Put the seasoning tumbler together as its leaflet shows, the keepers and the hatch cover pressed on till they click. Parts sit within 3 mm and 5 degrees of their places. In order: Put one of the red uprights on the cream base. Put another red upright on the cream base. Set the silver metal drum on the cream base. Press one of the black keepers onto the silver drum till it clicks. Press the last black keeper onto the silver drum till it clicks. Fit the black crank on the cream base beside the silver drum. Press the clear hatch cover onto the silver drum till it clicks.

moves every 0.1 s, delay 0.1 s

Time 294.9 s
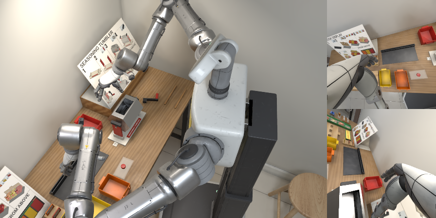C552 R433809512500600501406500466102t509490633i525611635m507607636r489544571e513718576 L425788406553585501585447505104t506535618i525364618m506364618r489363614e445735320

hold
R494491500501500502500
R486481500503499504500
R476470501505498507500
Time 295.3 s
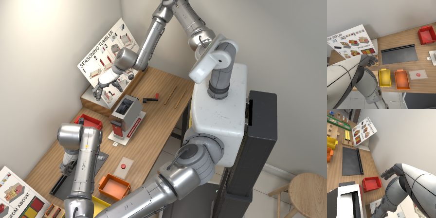C552 R431807513498600502406499466104t509490633i525611635m507612635r489544571e513717576 L425788406553585501585447505104t506535618i525364618m506364618r489363614e445735320

R468462501507498510500
R465456501508498511500
R465454501508498511500e486481492
R468451501508497510500
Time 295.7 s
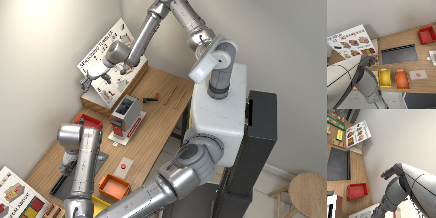C552 R415789514483598512408489462104t509490633i525611635m507612635r489544571e508710574 L425788406553585501585447505104t506535618i525364618m506364618r489363614e445735320

R472450500508497509500
R475448500509498509500
R477447499509498508500
R480446499510497507500e492472489
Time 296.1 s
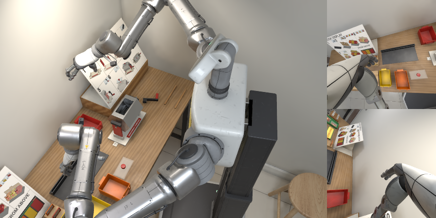C552 R404768515470593523412483457104t509490633i525611635m507612635r489544571e505700571 L425788406553585501585447505104t506535618i525364618m506364618r489363614e445735320

R484444498511496506500e494468488
R492443497513494503500e498464487
R500444497515491499500e501459485
R512459498516488492500
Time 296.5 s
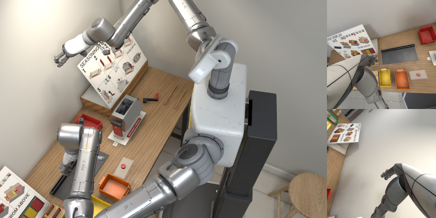C552 R399745514464586536417488446104t509490633i525611635m507612635r489544571e505685566 L425788406553585501585447505104t506535618i525364618m506364618r489363614e445735320

R524480500517485486500
R533503502515483482500
R537519505513483479500
R539532508510483478500
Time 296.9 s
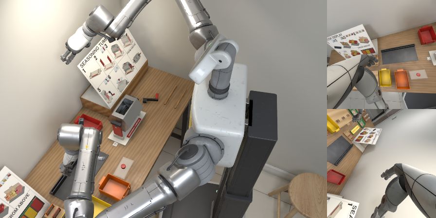C552 R411744516473584547432518429104t509490633i525611635m507612635r489544571e509674562 L425788406553585501585447505104t506535618i525364618m506364618r489363614e445735320

R540538509508482477500
R541541510506483478500
R541541510504483479500
R542542510502483480500e495509502
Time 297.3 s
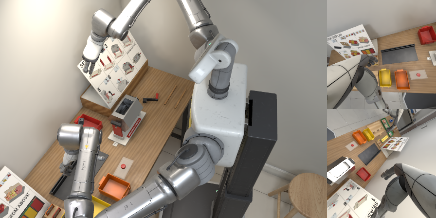C552 R427760520486585550462542418104t509490633i525611635m507612635r489544571e510675563 L425788406553585501585447505104t506535618i525364618m506364618r489363614e445735320

R541543511501482480500e494511503
R541543511500481481500e493514504
R540543512498481482500e493517505
R540543513497480483500
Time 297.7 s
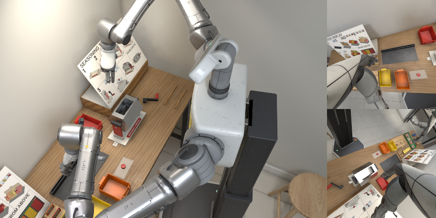C552 R444777524495588548497548412104t509490633i525611635m507612635r489544571e509680565 L425788406553585501585447505104t506535618i525364618m506364618r489363614e445735320

R539544514496479484500
R539545515495477485500
R536545515493476486500
R533545516492475488500e488524503
